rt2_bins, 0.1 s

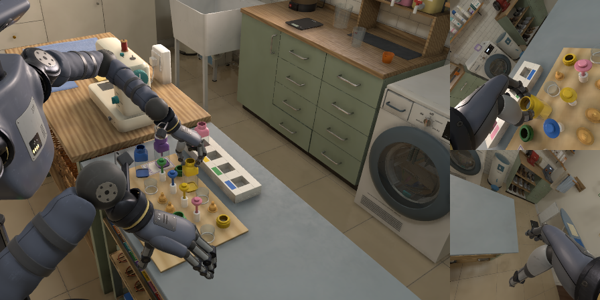R 474 -385 378, 0 0 -100, 100 0 0, 96, tips 15 -12 123, 21 106 124, 4 106 125, -13 107 122, -28 104 102. L 497 261 125, 0 0 -100, -100 0 0, 28, tips 15 -22 125, 24 -65 126, 6 -66 126, -10 -40 65, -22 -39 59. Base. Camera 507 -902 987, 7 82 -57, 100 -6 4

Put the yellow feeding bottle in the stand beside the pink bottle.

0 128 128 128 128 128 128 0 128 128 128 128 128 128 128 128 128 128 128 128 128 128 128 128 129 135 128 128 129 223 128 128 128 128 128 128 128 128 128 128 128 128 128 128 128 128 128 128
